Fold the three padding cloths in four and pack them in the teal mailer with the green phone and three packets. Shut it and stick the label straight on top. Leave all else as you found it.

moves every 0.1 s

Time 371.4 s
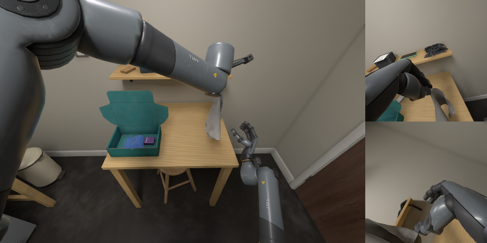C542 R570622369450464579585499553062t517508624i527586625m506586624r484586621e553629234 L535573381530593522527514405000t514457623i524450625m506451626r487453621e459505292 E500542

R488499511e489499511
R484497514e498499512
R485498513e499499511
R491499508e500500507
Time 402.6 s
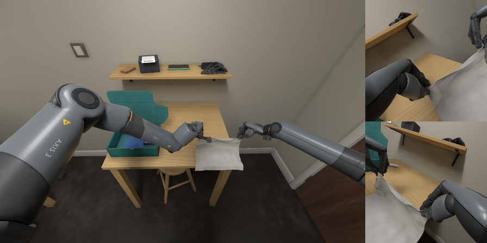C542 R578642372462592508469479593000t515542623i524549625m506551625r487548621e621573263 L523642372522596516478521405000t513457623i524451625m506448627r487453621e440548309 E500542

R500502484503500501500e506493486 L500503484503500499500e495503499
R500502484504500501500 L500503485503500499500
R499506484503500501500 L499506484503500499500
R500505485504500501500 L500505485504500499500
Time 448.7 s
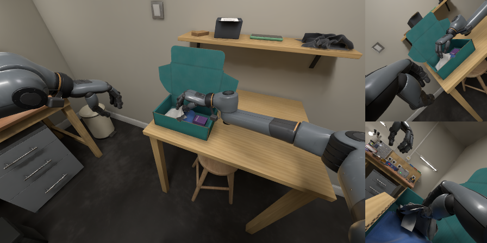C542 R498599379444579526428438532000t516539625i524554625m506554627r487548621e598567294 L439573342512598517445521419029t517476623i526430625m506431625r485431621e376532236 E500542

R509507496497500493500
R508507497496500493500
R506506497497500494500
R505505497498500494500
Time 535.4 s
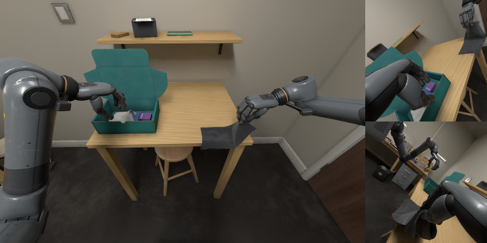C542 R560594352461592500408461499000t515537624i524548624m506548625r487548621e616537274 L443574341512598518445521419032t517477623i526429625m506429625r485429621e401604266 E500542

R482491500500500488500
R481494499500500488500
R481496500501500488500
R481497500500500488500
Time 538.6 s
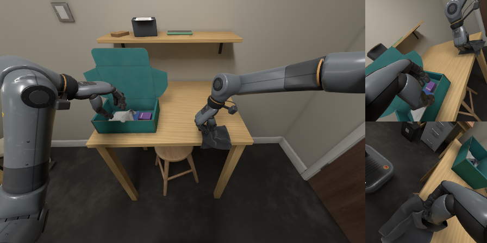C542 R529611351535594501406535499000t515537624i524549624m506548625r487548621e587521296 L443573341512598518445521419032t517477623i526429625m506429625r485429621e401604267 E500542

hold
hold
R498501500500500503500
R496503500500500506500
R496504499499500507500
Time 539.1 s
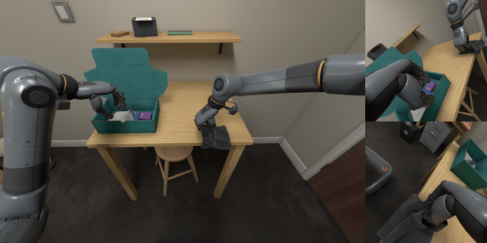C542 R528612351531595501405531499000t515537624i524549624m506548625r487548621e588523295 L443573341512598518445521419032t517477623i526429625m506429625r485429621e402604267 E500542

R496503500500500507500
R497501500500500505500t504520492i499492496m500498497r500506501
R498500500500500503500t502501498i501509500m500514501r499513501
R498500500500500502500t501487500i502518501m500518501r498524502
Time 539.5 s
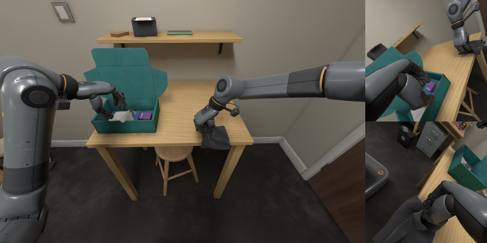C542 R526613351523597500403523499000t515539623i524551625m506552625r487553622e591525295 L443573341512598518445521419032t517477623i526429625m506429625r485429621e401604267 E500542

R498500500500500502500t502483501i502520500m500519500r498518500
R498500501500500502500t501484501i501516500r499509499
R498500500500500502500t500493500i501507500r500503498
R498500500500500502500t500499500r500501499
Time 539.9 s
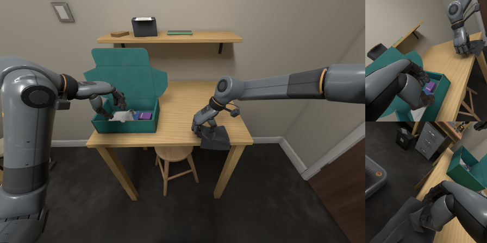C542 R525613351521598500402521498032t517522624i526571625m506570625r485570621e591526295 L443573341512598518445521419032t517477623i526429625m506429625r485429621e401604267 E500542

R498500500500500502500i500499500
R498500500500500502500
R498500500500500502500
R498500500500500502500
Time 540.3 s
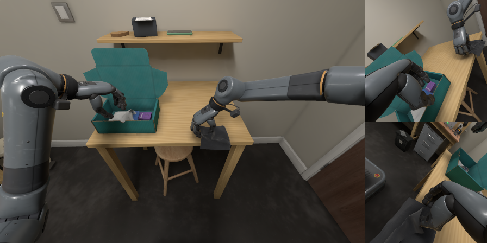C542 R524613352518598500402518499031t517523624i526570625m506571625r485571621e592527295 L443573341512598518445521419032t517477623i526429625m506429625r485429621e401604267 E500542

R499500499
R500501495500500501500
R501502490
R502502488
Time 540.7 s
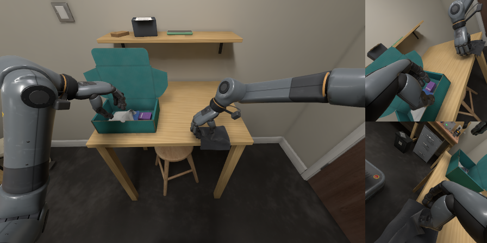C542 R524613349516599500401516498031t517523624i526570625m506571625r485571621e594528294 L443573341512598518445521419032t517477623i526429625m506429625r485429621e401604267 E500542

R502502488
R500502488
R499502489e501495497
R498502490
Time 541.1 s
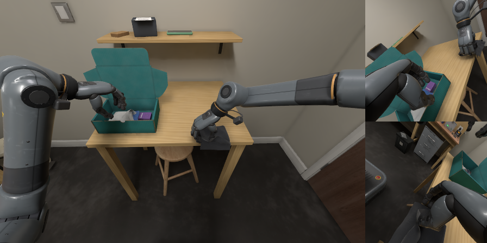C542 R524614344516599500401516499031t517523624i526570625m506571625r485571621e596526292 L443573341512598518445521419032t517477623i526429625m506429625r485429621e401604267 E500542

R497503490
R498503490
R498502490
R496501489
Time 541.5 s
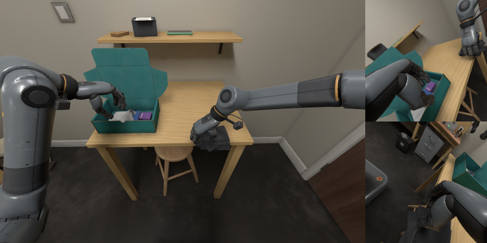C542 R523615340516599500401516498031t517523624i526570625m506571625r485571621e596525291 L443573341512598518445521419032t517477623i526429625m506429625r485429621e401604267 E500542

R495501489
R494502488
R494502488
R494501489
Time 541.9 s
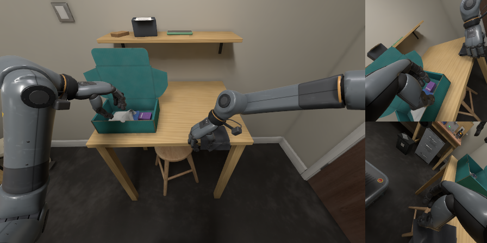C542 R521616335516599500401516499031t517523624i526570625m506571625r485571621e597524290 L443573341512598518445521419032t517477623i526429625m506429625r485429621e401604267 E500542

R495499489
R497491490500502502500
R500482491500505505500
R501477492500506506500
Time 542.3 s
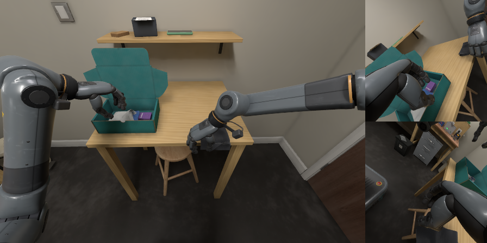C542 R519612331513599500401513502031t517523624i526570625m506571625r485571621e599522287 L443574341512598518445521419032t517477623i526429625m506429625r485429621e402604267 E500542

R501479492500505505500
R501488495500503503500
R500496499
hold
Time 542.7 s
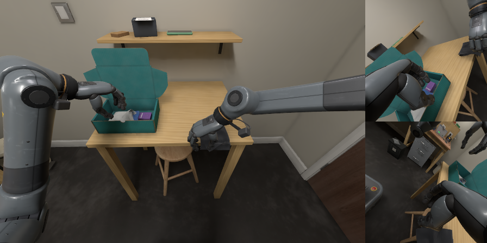C542 R519606329508600500401508507031t517523624i526570625m506571625r485571621e603521282 L443573341512598518445521419032t517477623i526429625m506429625r485429621e401604267 E500542

R500500500
hold
Re505509500
Re510519501
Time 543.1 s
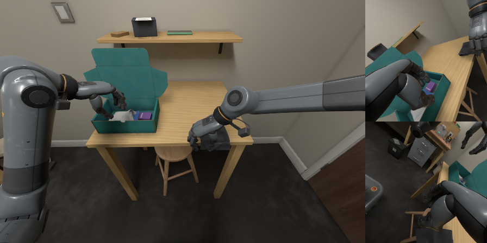C542 R519606329508600500401508507031t517523624i526570625m506571625r485571621e604522283 L443573341512598518445521419032t517477623i526429625m506429625r485429621e402604267 E500542

Re511523501
Re511524500
Re509524500
Re508524500
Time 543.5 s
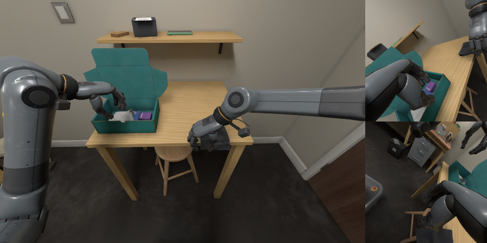C542 R519607329508600500401508507031t517523624i526570625m506571625r485571621e608532283 L443574341512598518445521419032t517477623i526429625m506429625r485429621e401604267 E500542

Re508525500
Re507526500
Re505525500
Re504528500
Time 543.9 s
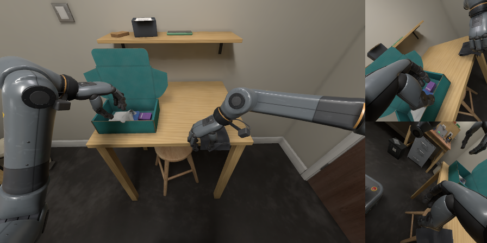C542 R519607328508600500401508507031t517523624i526570625m506571625r485571621e611543283 L443574341512598518445521419032t517477623i526429625m506429625r485429621e401604267 E500542

Re503530500
R500500500500500501500e502529500
Re501531498
Re499531499
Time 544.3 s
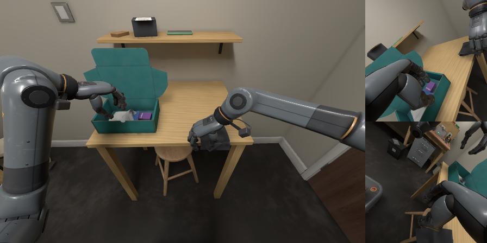C542 R519607328507600500400507507031t517523624i526570625m506571625r485571621e612557282 L443573341512598518445521419032t517477623i526429625m506429625r485429621e401604267 E500542

Re497532499
Re494536499
Re491537499
Re489538498
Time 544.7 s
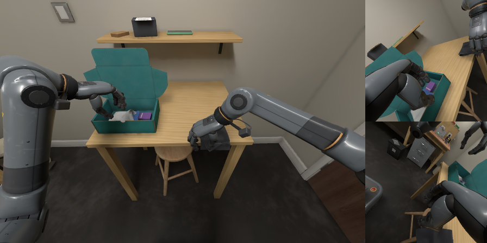C542 R519607328507600500400507507031t517523624i526570625m506571625r485571621e610572282 L443573341512598518445521419032t517477623i526429625m506429625r485429621e401604267 E500542

Re486538498
Re482538498
R500499500500501499500e479538497
Re476537497
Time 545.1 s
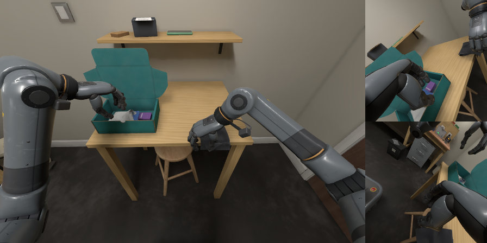C542 R519607328507600500401507507031t517523624i526570625m506571625r485571621e602589280 L443574341512598518445521419032t517477623i526429625m506429625r485429621e401604267 E500542

R500500500e473536496
R500500500500500500500t500497500i500503500m500502500r500503500e474531495
R501498499502502501500t500492500i501508500m500508500r499508500e486519493
R502497497504505503500t500486500i501513500m500513500r499512500
